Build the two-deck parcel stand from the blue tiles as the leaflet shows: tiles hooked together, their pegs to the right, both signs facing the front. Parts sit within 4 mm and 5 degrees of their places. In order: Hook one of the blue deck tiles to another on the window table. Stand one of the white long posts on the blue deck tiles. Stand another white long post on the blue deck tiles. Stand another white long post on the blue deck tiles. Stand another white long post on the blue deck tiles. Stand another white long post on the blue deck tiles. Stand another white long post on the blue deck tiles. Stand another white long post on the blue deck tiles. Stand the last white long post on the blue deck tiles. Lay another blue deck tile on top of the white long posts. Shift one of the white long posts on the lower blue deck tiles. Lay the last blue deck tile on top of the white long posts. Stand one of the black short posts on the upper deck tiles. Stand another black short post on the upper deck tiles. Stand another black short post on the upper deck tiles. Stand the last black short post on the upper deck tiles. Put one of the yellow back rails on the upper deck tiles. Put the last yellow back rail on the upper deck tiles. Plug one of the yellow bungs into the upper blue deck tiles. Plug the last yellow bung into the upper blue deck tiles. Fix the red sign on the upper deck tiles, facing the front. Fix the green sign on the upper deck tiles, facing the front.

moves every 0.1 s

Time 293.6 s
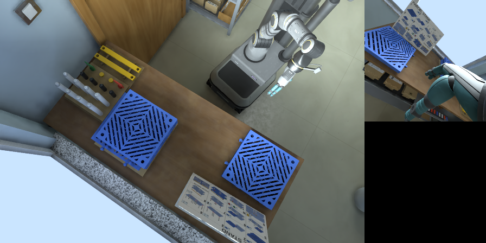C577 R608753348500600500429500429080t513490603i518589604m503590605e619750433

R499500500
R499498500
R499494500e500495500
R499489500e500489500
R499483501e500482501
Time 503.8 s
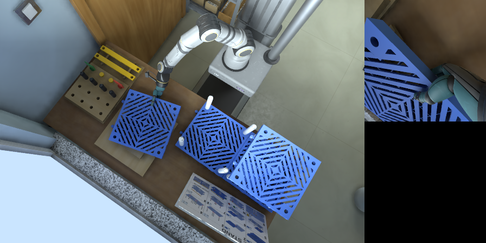C577 R461805343465513407505599512022t515523606i520558605m504558604e526713396

hold
R500498500497500501500
R500497501494500502500
R500495501492499503500
R501494502491499503500
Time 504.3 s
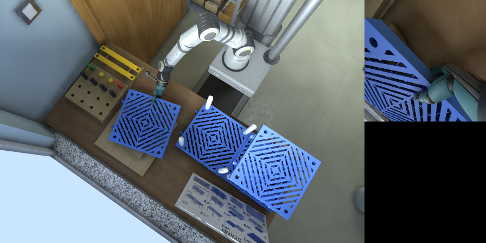C577 R461805343465507406503600507022t515523606i520557605m504558604e525713398

R501494502490499504500
R501493502489500504500
R501491503489500504500
R503486504490501503500
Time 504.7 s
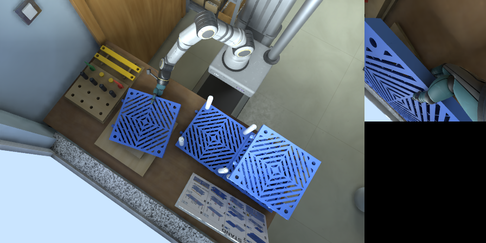C577 R461802344466495406498600495021t516522606i520556604m504555603e524714401

R507475506493502503500
R512462509495504502500
R517450512497506501500
R520443514498508501500
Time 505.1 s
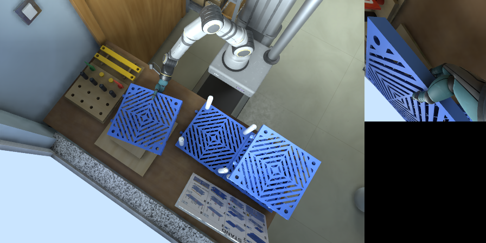C577 R464791347462489408496599489021t517521606i520556604m504555602e531707403

R521439515499508501500
R522438515499508501500
R521438515499508500500
R521438515499508500500
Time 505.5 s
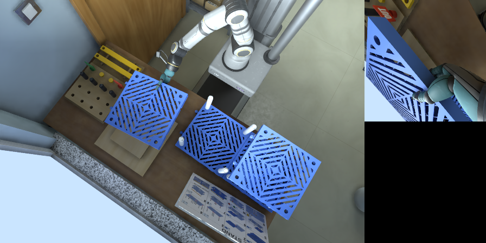C577 R471770353453488412494599490021t517521606i520556604m504555602e553695404

R520439514499508500500
R520442513499508501500
R516451511499507501500
R512462509499505501500
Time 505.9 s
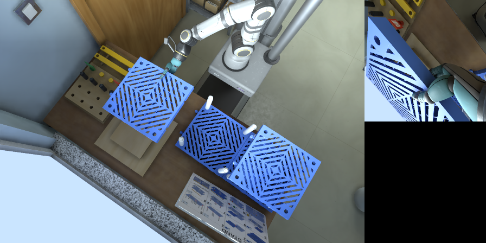C577 R478751358445488417493599491021t518521606i520556604m504555602e576692405

R506478505
R502489502499501500500
hold
hold
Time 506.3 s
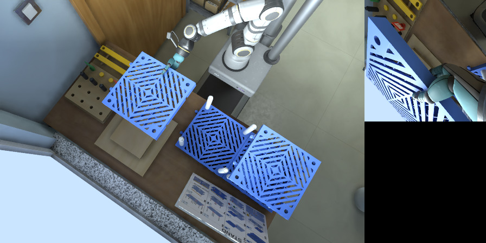C577 R480745359443489419494599491021t518521606i520556604m504555602e582693405

hold
R499499500499500501500
B497504500
B492512500
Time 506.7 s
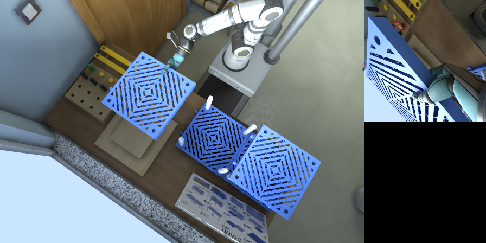C577 R480745359443489419494599491021t518521606i520556604m504555602e582693406

B486523500
B480532500
R502499499499500501500 B475540500
B471546500
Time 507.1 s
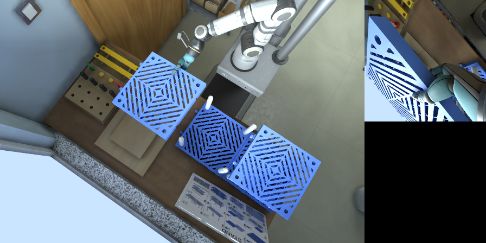C577 R494745359443488419494599490021t518521606i520556604m504555602e596693405

R501499500 B467552500
R501499500499500501500 B464557500
R501498500 B462561499
B462562499
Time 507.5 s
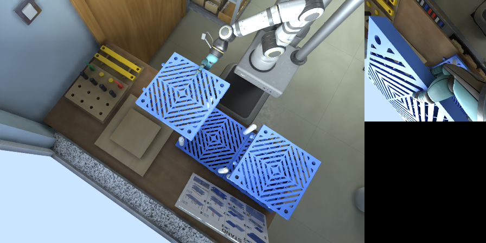C577 R521745358443488419493599490021t518521606i520556604m504555602e623693404

B462561500
B463559500
B465556500
B468551500
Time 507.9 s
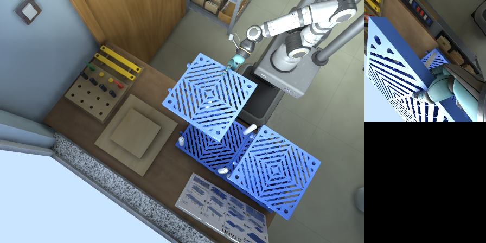C577 R549745357443488419493599490021t518521606i520556604m504555602e651693403

B472545500
B476537500
B482529500
B488520500
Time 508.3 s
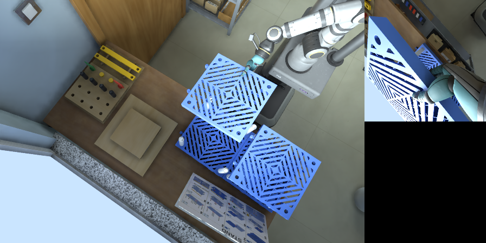C577 R568745357443488419493599490021t518521606i520556604m504555602e670693403

B494510500
hold
hold
hold
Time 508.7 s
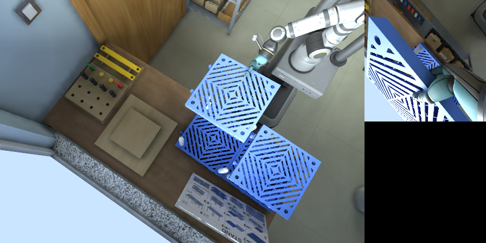C577 R570745357443488419493599490021t518521606i520556604m504555602e673693403

hold
R495500487500500502500
R490500473
R483501455502500504500
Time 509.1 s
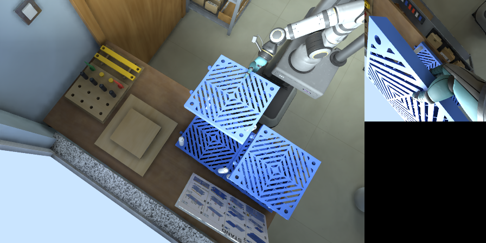C577 R569745353443488419492599491021t518521606i520556604m504555602e671693403

R479501444502500504500
R477503436503500505500
R477506435502500505500
R480515444502500505500
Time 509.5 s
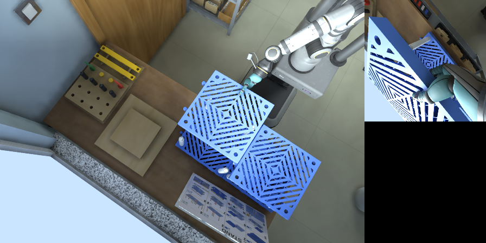C577 R562747333444488418488599494021t518521606i520556604m504555602e658692400

R484526456501500504500
R489533474501500503500
R493533488
R497522497
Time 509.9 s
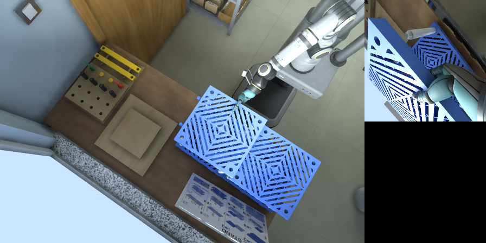C577 R558757321444488418484599496021t518521606i520556604m504555602e646695396

hold
hold
hold
R499499500
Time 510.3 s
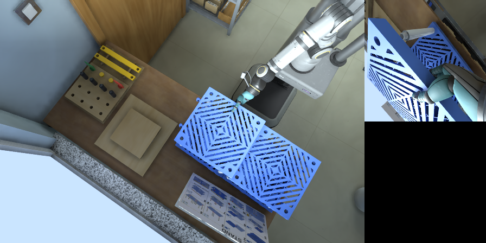C577 R558760321444488418484599497021t518521606i520556604m504555602e644696395

hold
hold
R500499500499501500500
R500500500499502500500
R501502500499502500500
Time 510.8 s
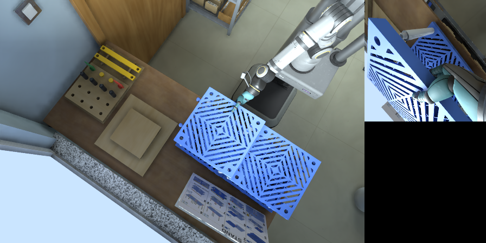C577 R558760321443488418485599497021t518521606i520556604m504555602e644696395

R500504500499502500500
R500508500
R499509500
R499507500
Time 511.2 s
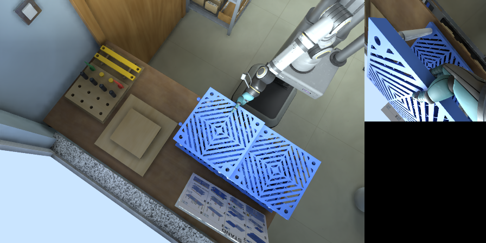C577 R558763321442488419485599497021t518521606i520556604m504555602e643696394

hold
hold
R500499500
hold
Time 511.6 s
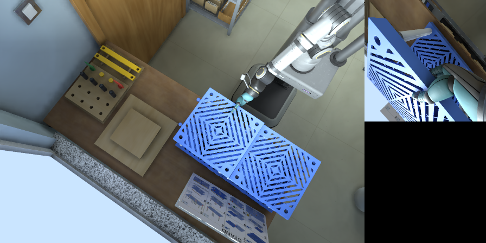C577 R558764321442488419485599497021t518521606i520556604m504555602e642696394

hold
R501499499
R502500499
R502503499500500501500
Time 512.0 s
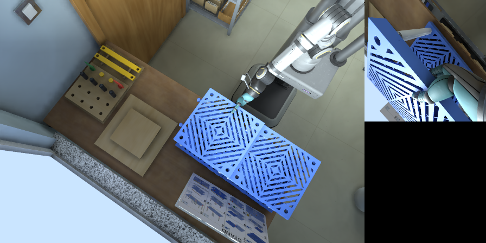C577 R558764321442488419485599497021t518521606i520556604m504555602e643696394

R500506500
R499508500
R499509500
R500509500
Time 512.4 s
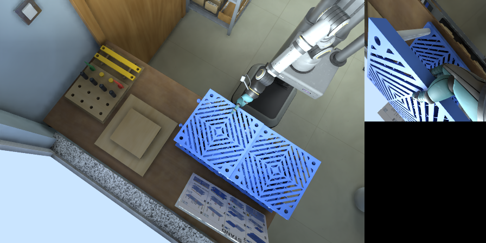C577 R558767321442489419485599497021t518521606i520556604m504555602e641697393

R500509500
hold
hold
hold
R500500500500500500500t500526492i499488497m500490496
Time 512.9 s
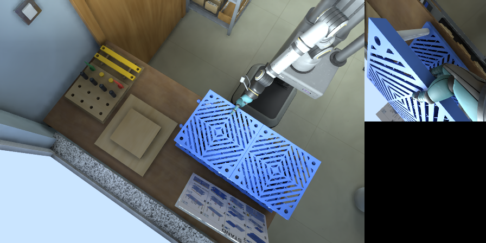C577 R558769321442489419485599497021t518521606i520556604m504554602e640698392

Rt500509498i500496499m500496499
Rt500499500i500501500m500501500
Rt500499500i500502500m500502500
R499499500t500499500i500502500m500502500
R500499501t500499499i500502500m500502500
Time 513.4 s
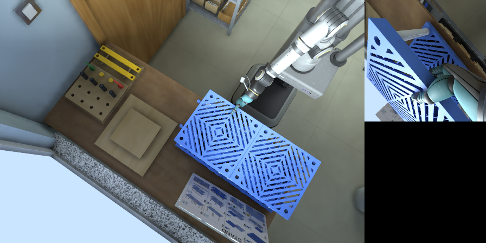C577 R558769321442489419485599498026t518518606i520558604m503556602e640698392

R505499508t499495499i500506501m500506501
R512499516t497489498i499514501m500514502
R517500524t496491499i498512501
R520500528t496495499i498507500m500508501
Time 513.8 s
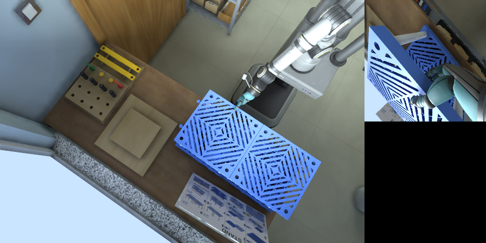C577 R561769325442489419485599497045t516511605i520569605m503567604e644696394

R522500531i498500500m500501501
R523498532t498501500i499497500m500498501
R519490528
R513481519m500499500
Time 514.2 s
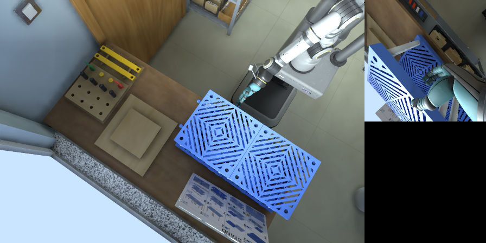C577 R569768336442489419484599497046t513510605i518569605m503568605e653693398

R507474510
R502473504
R500481501
R499490500
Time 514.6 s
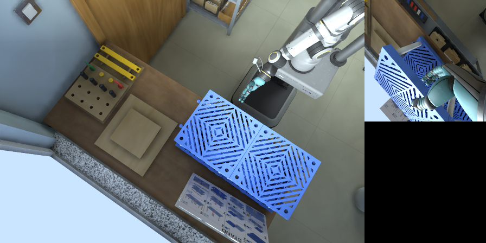C577 R571760339442489419485599497045t513510605i518568605m503568605e661692401

hold
hold
hold
R499499499
R499495499e500495499
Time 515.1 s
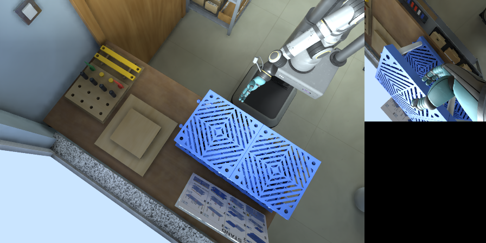C577 R571759339442489419485599497045t513510605i518568605m503568605e662692402

R499487499e500487499
R499477500e502479500
R499470500e504475501
R500469500e504474501
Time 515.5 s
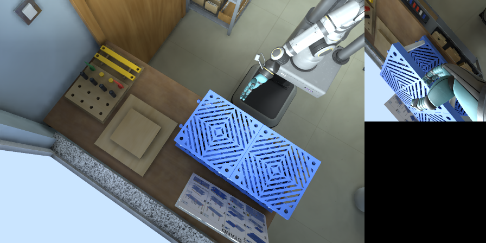C577 R571751339442489419484599497045t513510605i518568605m503568605e662687402

R500471500e502474500
R500474500e500474500
R499479500e496474499
Re495481499
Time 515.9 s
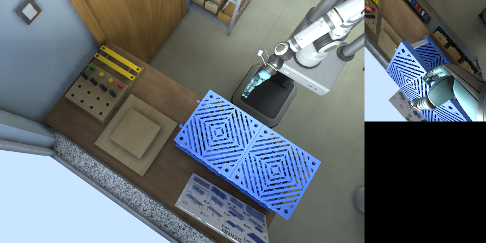C577 R571742339442489419484599497045t513510605i518568605m503568605e663678402

hold
hold
hold
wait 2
B500499500
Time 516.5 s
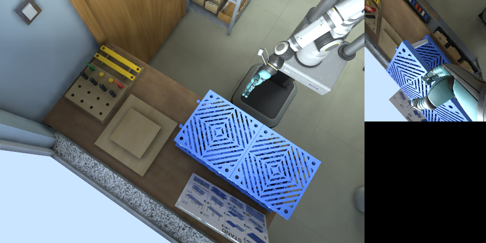C577 R571742339442489419485599497045t513510605i518568605m503568605e662675401

B502495500
B505488500
B508480500
B511472500
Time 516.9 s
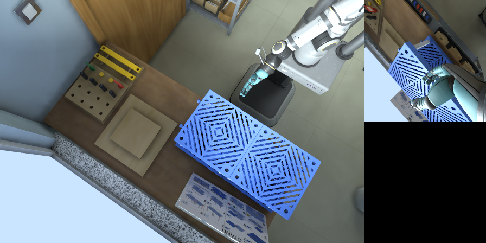C577 R568742339442489419484599497045t513510605i518568605m503568605e657675402

R498500500 B513466500
B516460500
B518454499
B521448499
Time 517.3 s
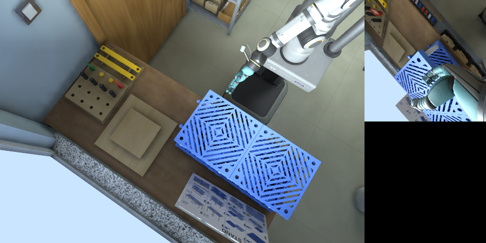C577 R550742343442489419484599497045t513510605i518568605m503568605e641675406

B523443500
B524439500
B525435500
B527432500
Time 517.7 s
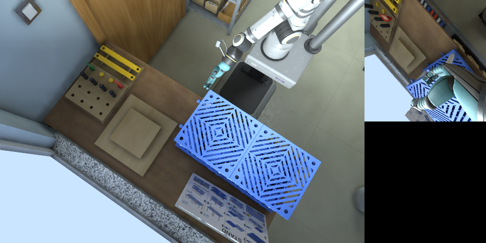C577 R525742349442489420484599497045t513510605i518568605m503568605e616675412

B528430500
B528428499
B528428499
B528428500
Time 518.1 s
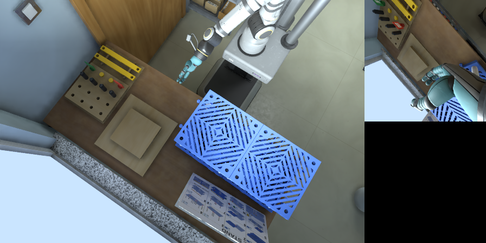C577 R494742356442489420485599497045t513510605i518568605m503568605e585675418

B528429500
B528430500
B527433499
B525436499
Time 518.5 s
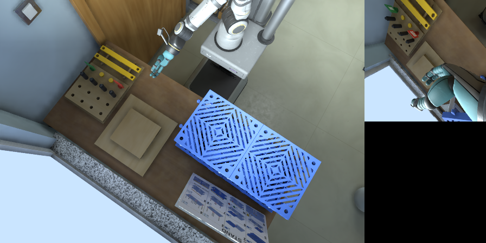C577 R468742362442489420485599497045t513510605i518568605m503568605e555675425

B523440500
B522445500
B520450500
B518456500
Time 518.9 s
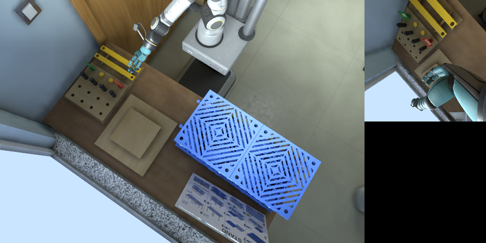C577 R442742367442489420485599497045t513510605i518568605m503568605e532675430

B515461500
B513468500
B510475500
B507482500
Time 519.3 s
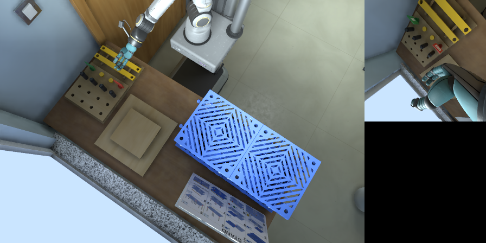C577 R427742371442489420485599497045t513510605i518568605m503568605e517675433

B504490499
hold
hold
hold
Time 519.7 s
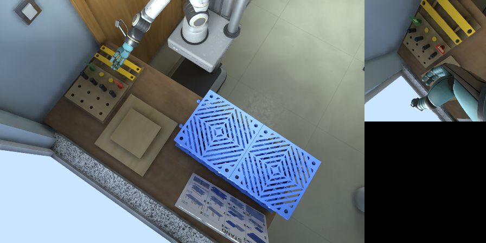C577 R423742372441489420485599497045t513510605i518568605m503568605e514675434

hold
hold
hold
R496513504505493498500
